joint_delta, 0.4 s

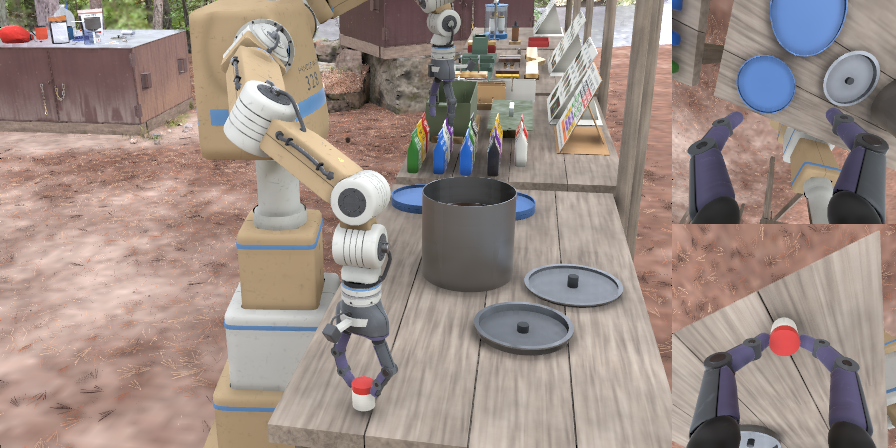R joints 46 81 -76 64 -60 7 -72, 234 -659 51, 0 0 -100, -82 57 0, 30, tips 0 -23 146, 0 24 146. L joints 120 35 -121 106 -70 19 -92, 389 278 254, 0 0 -100, 35 -94 0, 99, tips 0 58 146, 0 -57 147. Torso joints 586. Base. Camera 302 -1697 722, -9 93 -36, 100 9 -3

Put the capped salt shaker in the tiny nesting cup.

R523530518556460481522485t500507498i500489497 L500501500501500500500501t500500500i500500500 B500500500
